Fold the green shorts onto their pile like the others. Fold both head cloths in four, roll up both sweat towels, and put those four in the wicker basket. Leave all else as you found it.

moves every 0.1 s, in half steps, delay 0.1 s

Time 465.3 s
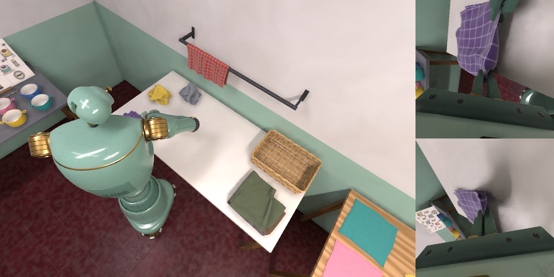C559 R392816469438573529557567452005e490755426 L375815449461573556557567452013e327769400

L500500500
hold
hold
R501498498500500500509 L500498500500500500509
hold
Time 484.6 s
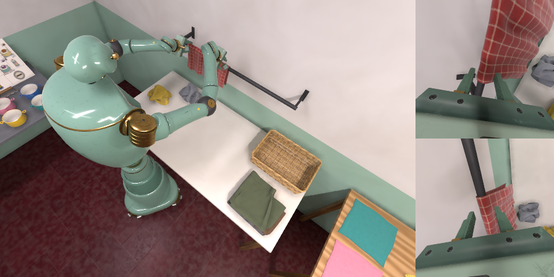C559 R533701496541577549450563441044e507680401 L484702539556549567469587463043e381685501

R512520513492500507500 L509508513
R512522513 L510508512
R508520511 L507506508
R506514505 L504504504
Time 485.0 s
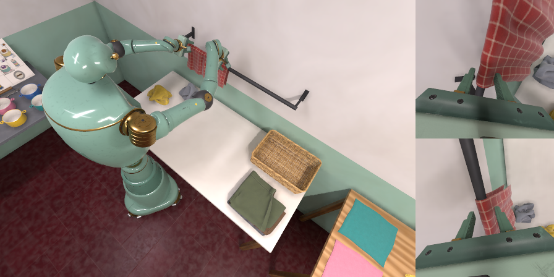C559 R536706500537582544447557437044e503677406 L487705542556549567469587463043e384685500

R501506503
R500502500
hold
hold
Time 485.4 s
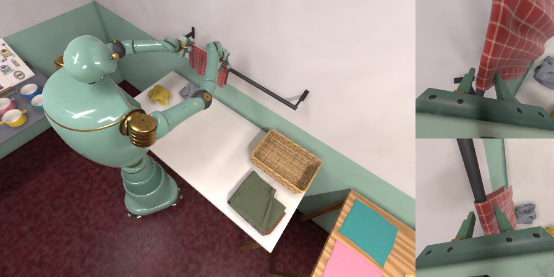C559 R537707500537582544447557437044e502677407 L487705543556549567469587463043e384685500

hold
hold
hold
hold
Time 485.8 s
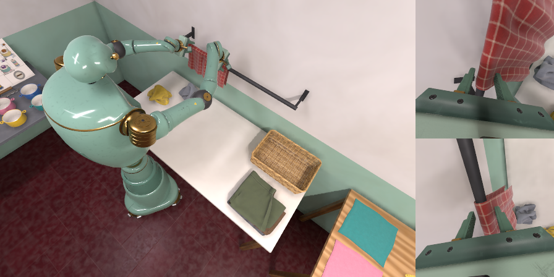C559 R537707500537582544447557437044e503677407 L487705543556549567469587463043e384685500

R498498499500500500497 L500498500500500500497
hold
R498498499500500500497 L501498498501500498497
hold
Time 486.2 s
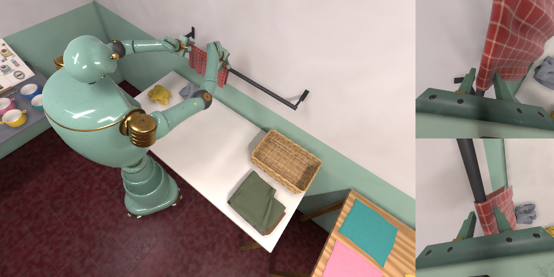C559 R537707500537582544447557437037e502677407 L487705543556549567469587463037e384685500

R500500500500500500497 L498500499500500500497
hold
R498498499500500500497 L498498499500500500497
hold
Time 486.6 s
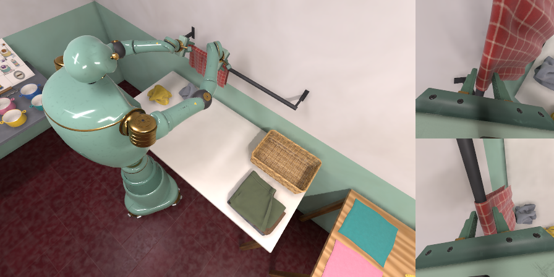C559 R537707500537582544447557437031e502677407 L487705543556548567469588463031e384685500

R499498497500500500497 L500498500500500500497
hold
R500500500500500500497 L499500497500500500497
hold
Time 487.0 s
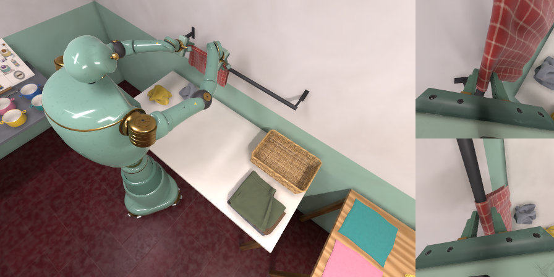C559 R537707500537582544447557437025e502677407 L487705543556548567469587463026e384685500

R498498499500500500497 L498500499500500500497
hold
R498500499500500500497 L498500499500500500497
hold
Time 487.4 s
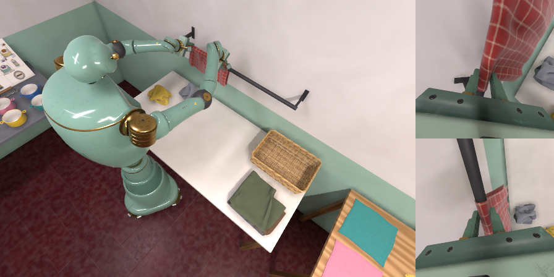C559 R537707500537582544447557437024e502677407 L487705543556548567469588463025e384685500

L498500499500500500497
hold
hold
hold
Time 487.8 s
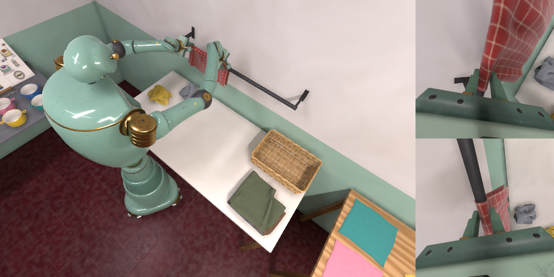C559 R537707500537582544447557437024e502677407 L487705543556548567469588463024e384685500

hold
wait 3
R499498497
R497496496 L497498496
R496494496 L494496495
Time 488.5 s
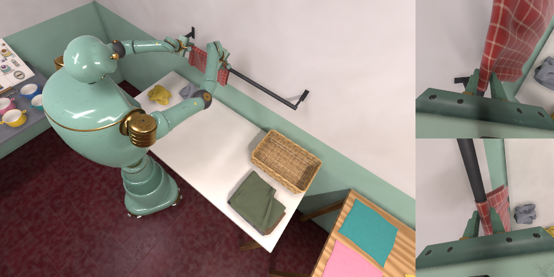C559 R537707500537582544447557437024e502677407 L487705543556548567469588463024e384685500

R496492496 L495496493500500500497
R494490495 L495496493500500500497
R495490493 L495496493
R496492494 L495496493
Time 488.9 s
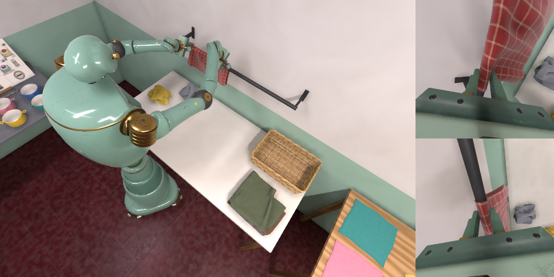C559 R536707500537582544447557437024e503677406 L487704542556548567469588463024e383686500

R496494496500500500497 L495496493
R496494496500500500497 L495496493
R497494496500500500497 L495496493499500502497
R499498497500500500497 L497498496499500502497
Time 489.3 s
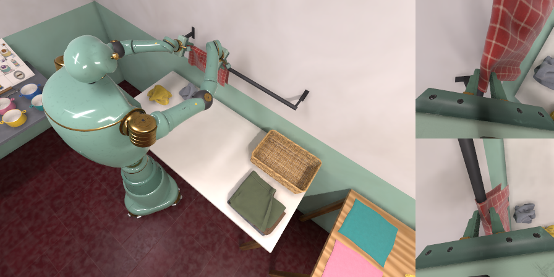C559 R536705499537582544447557437021e503677406 L486704541556548567469588463022e382686500

R499498497500500500497 L499500497500500500497
R499498497500500500497 L499498497500500500497
R498498499500500500497 L499500497500500500497e498492504
R498498499500500500497 L498498499498500499497e498492504
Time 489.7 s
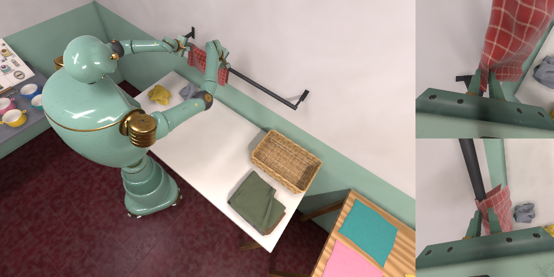C559 R536705499537582544448558437015e504677405 L485703541556548567469588463016e382685501

R498498499500500500497 L496498498498500499497
R499498497500500500497 L496498498500500500497
R499496497500500500497 L498498499500500500497
L499498497499500502497
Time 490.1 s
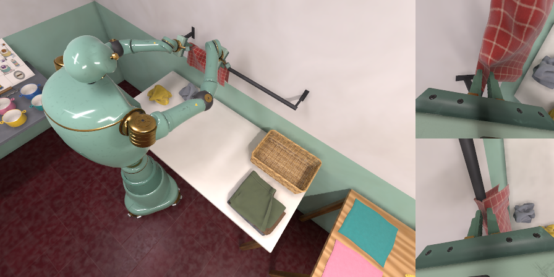C559 R535704498537582544448558437011e504677405 L485703540557548567469588463013e381685501

R500498500500500500497 L499498497
R498496499 L499498497500500500497
hold
R500500500 L500498500500500500497
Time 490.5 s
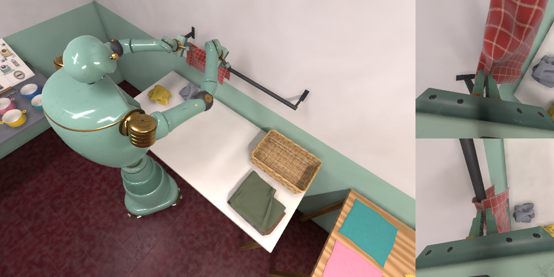C559 R535703498537582544448558437007e504677405 L484703539556549567469587463005e381685501

R500500500499500502497
R500498500 L501492503
R504498502 L503496504
R504500502 L502500501
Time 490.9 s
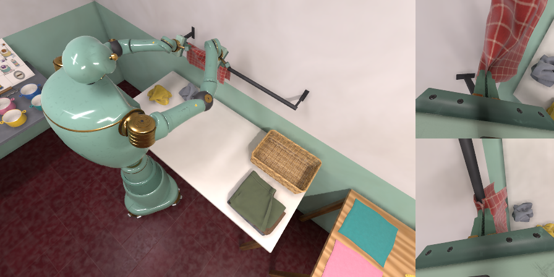C559 R534702497536582544447557437002e504677405 L484702539556549567469587462002e381685501

R500496500 L497498496
R499494497 L496496494500500500506
R496492496501500498506 L493494492
R494490495 L491494491
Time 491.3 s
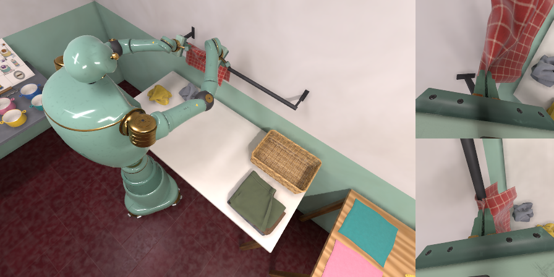C559 R534701497537582544447557437002e505677404 L483701538556549567469587462002e380685502

R495490493 L493494492
hold
L498498499
R500498500
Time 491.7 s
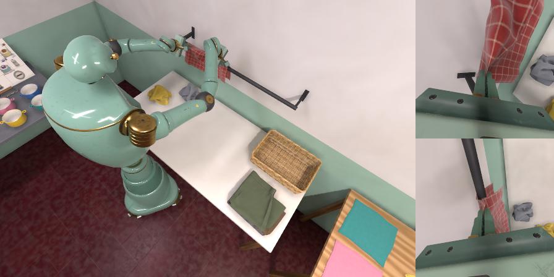C559 R533700496537582544448558437002e505677404 L482701537556549567469587462002e379685502

hold
hold
L499498497
hold
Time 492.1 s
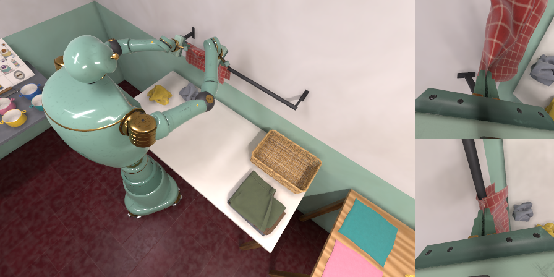C559 R533700496537582544448557437002e505677404 L482701537556549567469587462002e379685502

hold
hold
hold
hold
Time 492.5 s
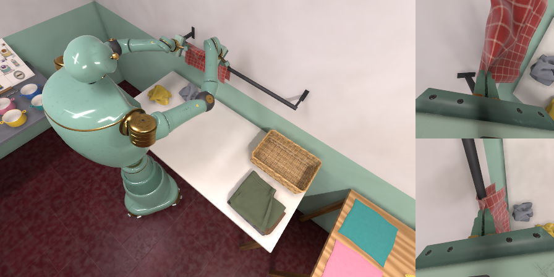C559 R534700496537582544448557437002e505677404 L482701537556549567469587462002e379685502

R497496496500500500490 L498494499500500500490
R496494494503500499500 L496490496499500502500
R494488490506500496500 L493484492496500503500
R488484487508500493500e517506475 L490478488494500504500
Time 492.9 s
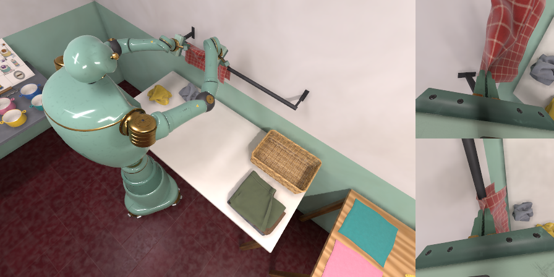C559 R533699496538581545448559438002e507678402 L482699536556550567468587462002e379684502

R485478481509500491500 L486470484492500507500
R480474477512500490500 L481466479491500509500
R480476474512500490500 L479468476488500510500
R480478474512500490500 L477472475488500510500
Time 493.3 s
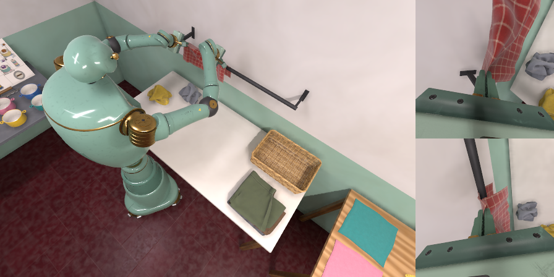C559 R530694491543574552453567443002e511680395 L478693533553557563464582457002e379680504

R480478474513500488500 L477476475491500509500
R479480471513500488500 L475480474492500507500
R476482468508500493500 L473484473
R474484467 L472486470
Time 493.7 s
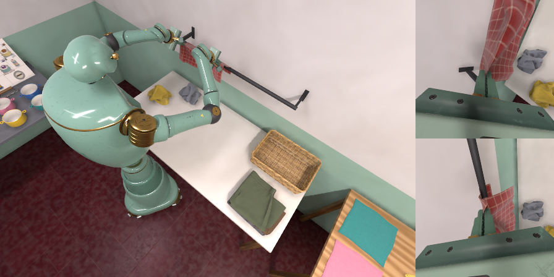C559 R525690485549565558459576450002e514683388 L473688527550563559459577451002e377677505

R472488466 L471488469
R473488464500500500500 L469490469
R473488464 L470492467
R472490463 L470492467
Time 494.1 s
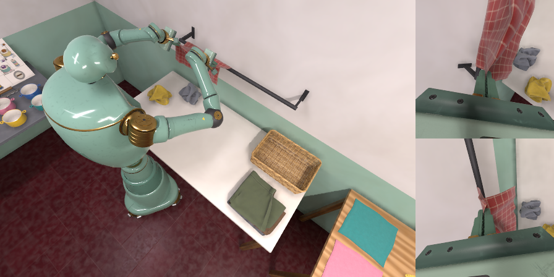C559 R519687477549564559459577451002e516683384 L466686520550564559459577451002e373676506

R472494463 L471496465497498501500
R473498464 L470500467
R473504464 L472506468498500504500
R473508464496500503500 L473508469
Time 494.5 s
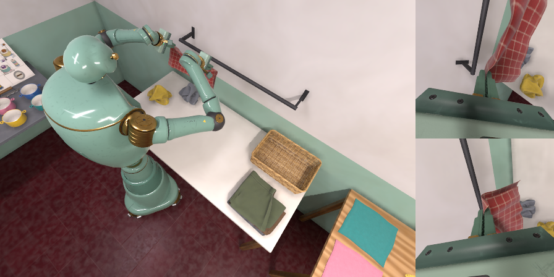C559 R513686469549564559459577451002e518683380 L460685513549564559459577450002e369675507

R473512464 L473512469
R475514465496502503500 L472514468497500501500
R474518467 L473518469496500503500
R476520468497500501500 L474520471
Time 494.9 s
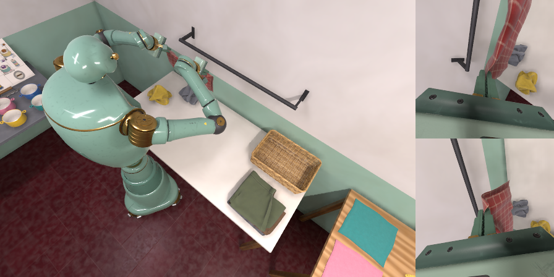C559 R507689462549566558458576450002e519684377 L454688506549565558458576450002e366676507

R480518472 L479518476
R484516478499500502500 L484514478
R489512486 L489512486499500502500
R494508490 L493508492
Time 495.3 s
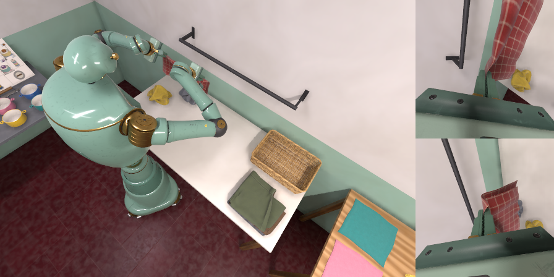C559 R503692456548566557457575449002e519684374 L450691501548566557457575449002e365676507

hold
R498500499499500502500
hold
hold
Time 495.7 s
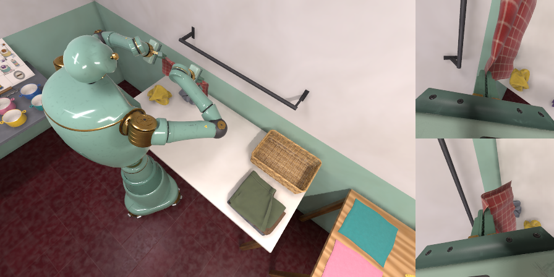C559 R503693455548567557457574449002e520685373 L449693500548567557457575449002e365676507

hold
hold
hold
hold
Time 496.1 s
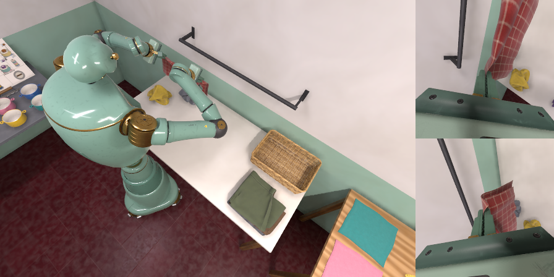C559 R503693455547567557457574449002e520685373 L449693500548567557457575449002e365676507

hold
hold
hold
hold
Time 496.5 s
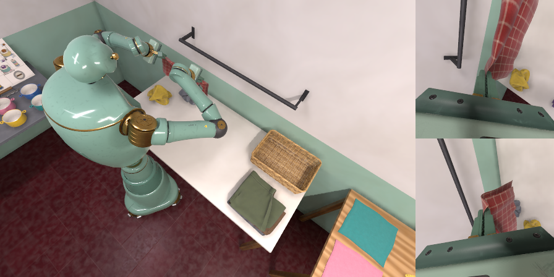C559 R503693455547567557457574449002e520685373 L449693500548567557457575449002e365676507

hold
hold
hold
hold
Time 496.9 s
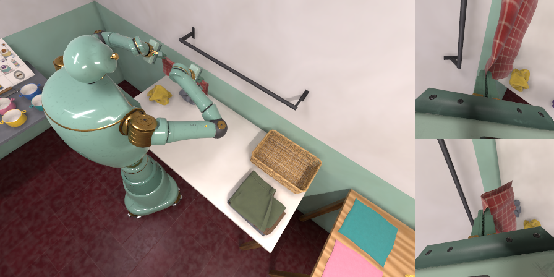C559 R503693455547567557457574449002e520685373 L449693500548567557457575449002e365676507

hold
B497499500
B487498500
B473496500
R492494489501500498500 B460494500
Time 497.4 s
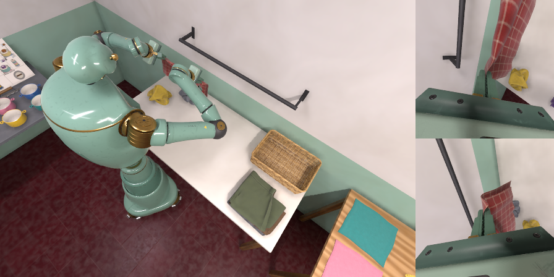C559 R500694451547568557456574448002e516685368 L447693496548567557457574449002e361676502

B451493500
B445492499
B443491500
B445491500
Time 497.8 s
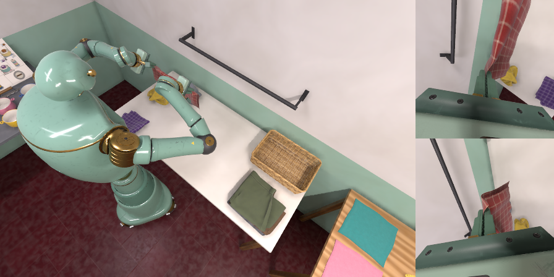C559 R487693429548567557457574449002e504684348 L434693474548567557457575449002e349676482

B450492500
B459494500
B472496500
B486498500
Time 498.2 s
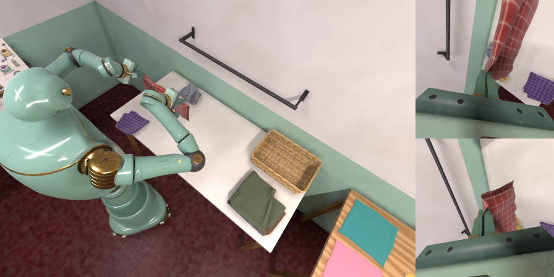C559 R477693413548567557457575449002e495684332 L424692458548566557457575450002e340676466

L504504509497500501500
hold
hold
hold
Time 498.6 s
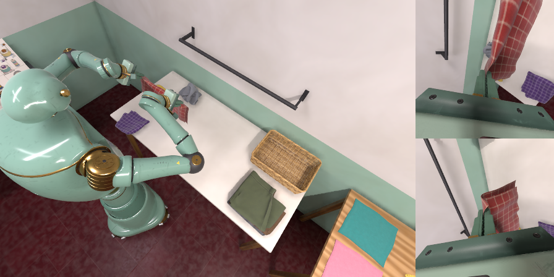C559 R477693414548567557457574448002e494684332 L424693458548567557457574449002e339676466

hold
hold
hold
hold
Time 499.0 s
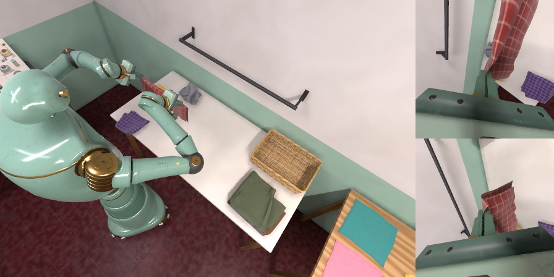C559 R477693413548567557457574449002e494684332 L424693458548567557457574449002e339676466

hold
hold
hold
R500502500 L500502500
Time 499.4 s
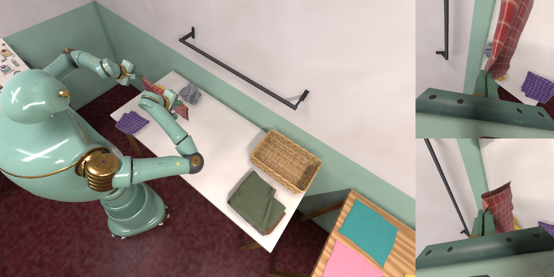C559 R477693413548567557457574449002e494684332 L424693458548567557457574449002e339676466

R500510500e505498498 L500510500e498502504
R500522500e509500496 L500522500e497506505
R500534500e509512496 L500534500e497518505
R500544500e509522496 L500544500e497526505
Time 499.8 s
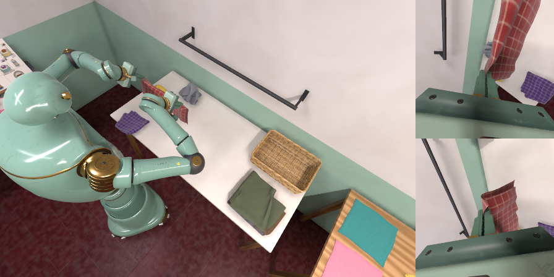C559 R477698413548567557457574449002e495686331 L424698458548567557457574449002e339678466

R500550500e508530497 L498552499e499534506
R500548500e507532499 L500546500e500534504
R501538498e506528501 L500538500e502530505
R499536497e508528502 L498536499e502530505
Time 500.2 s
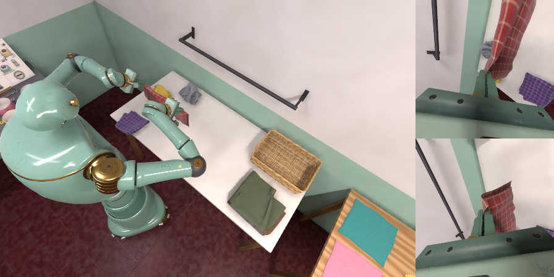C559 R477708414548567557457574449002e497691331 L424707458548567557457574449002e339684467

R498542499e507532504 L498542499e504534506
R500542500e507534504 L500542500e504536506
R500542500e507534504 L500542500e504536506
R498542499e507532504 L500540500e504534506
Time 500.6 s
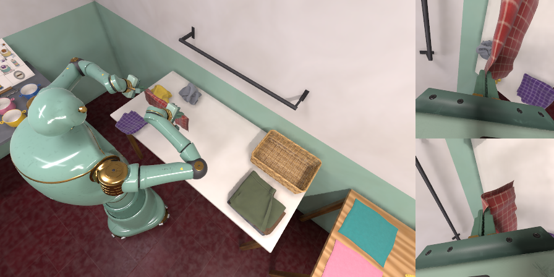C559 R477718413548567557457574449002e499700331 L424718458548567557457574449002e339694469

R498540499e507530504 L498542499e504532506
R500540500e507530504 L498540499e504530506
R500538500e507528504 L500536500e505528507
R501536498e509526505 L500536500e505526507
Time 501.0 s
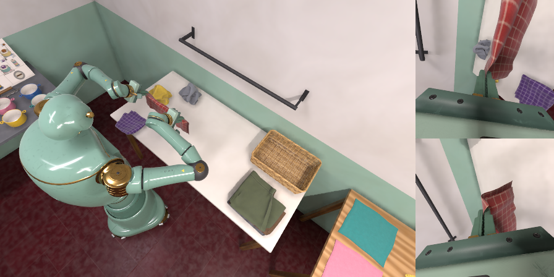C559 R477727414548567557457574449002e500707332 L424727458548567557457574449002e340701471

R499534497e509524505 L499534497e504526509
R498526499e510518507 L499526497e505520507
R498512499e506504505 L498514499e504506506
Re504496502 Le499494502
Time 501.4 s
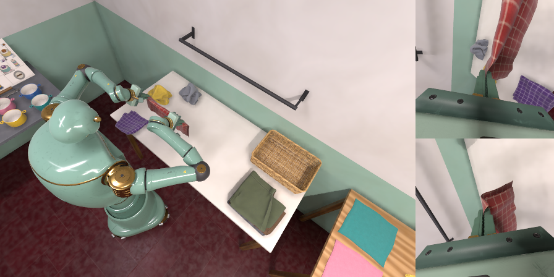C559 R477733413548567557457574449002e502710333 L424733458548567557457574449002e341705472

hold
L499500497
hold
hold
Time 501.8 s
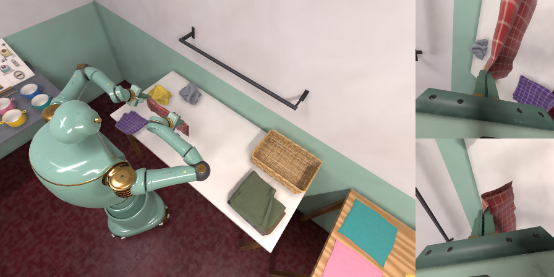C559 R477733413548567557457574449002e502710333 L424733458548567557457574449002e341704472

hold
hold
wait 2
R502506501 L501504503
R504512504 L504512506
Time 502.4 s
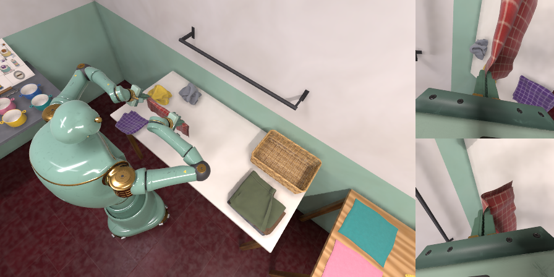C559 R477734413548567557457574449002e502710333 L424733458548567557457574449002e341704472

R512524513 L510524512
R517534520 L515536519
R520544526499500502500 L521546524497500501500
R523552530 L524552528
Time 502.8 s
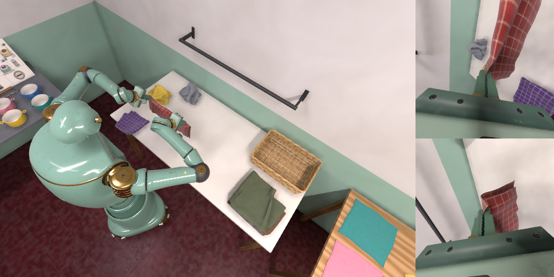C559 R481741418547568556456573448002e502716333 L427741463547568556457574448002e341710472

R526556529 L523556530499500502500
R526558529500500500500 L523558530
R525558531499500502500 L525556531
R525556531 L525556531497500501500
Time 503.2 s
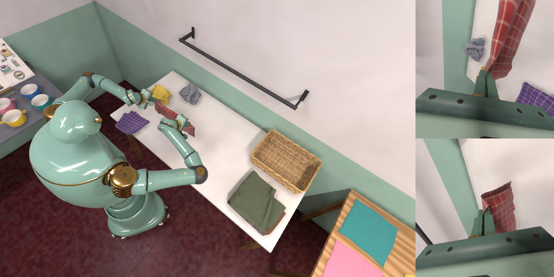C559 R486753424547569555456573448002e500722333 L432752468546569556456573448002e342716471

R527556531500498500500 L525558531
R528556530498498499500 L525558531
R526556529499500502500 L523556530500502500500
R523554530499500502500 L524554528497502501500
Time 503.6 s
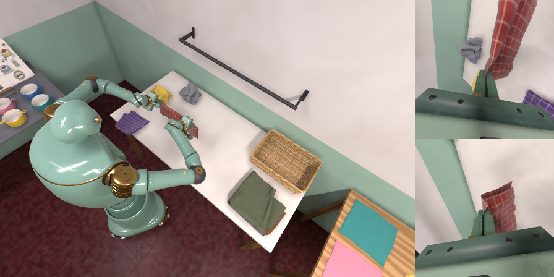C559 R493767432546570555455571446002e497729336 L439766476546570555455572447002e344725469

R520548526 L520548526
R519538521 L516538522
R512526513 L512526513
R505516507 L505516507
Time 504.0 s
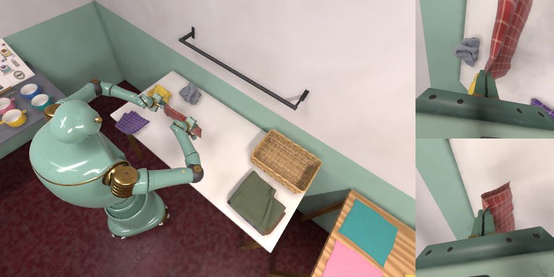C559 R496776436546570554455571446002e495732338 L443775481546571554454571446002e347728467

R502510501 L502510501
R499508497 L499508497
R495514493 L495512493
R491520491 L489518490
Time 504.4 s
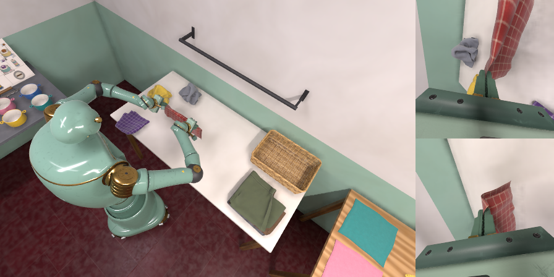C559 R496779436546570554455571446002e495734338 L443778481546571554454571446002e347730467

R487524487 L487524487
R485524481499500502500 L485526481
R482522478e500506487 L482522478
R480520474e500506487 L477518475
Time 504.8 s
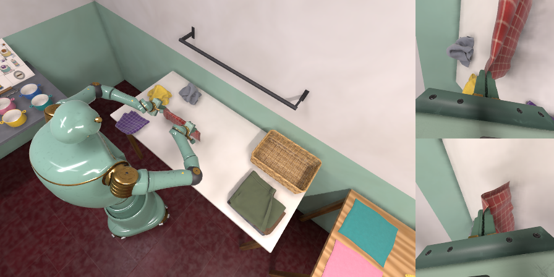C559 R493784432545571554454571446002e495736336 L440783477546570554455571446002e345733466

R474516471 L474516471
R473514469 L475514469e489506499
R475514469 L475514469
R475516469 L475514469499500502500
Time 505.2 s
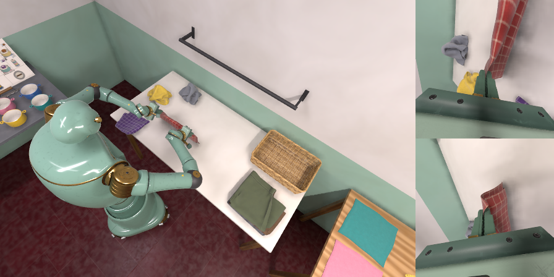C559 R488787426545571554454571446002e494738332 L434787471546570554455571446002e341735466

R476518472 L475518469
R476520472 L476520472
R476520472497500501500 L478520473499498502500
R478522473 L476522472
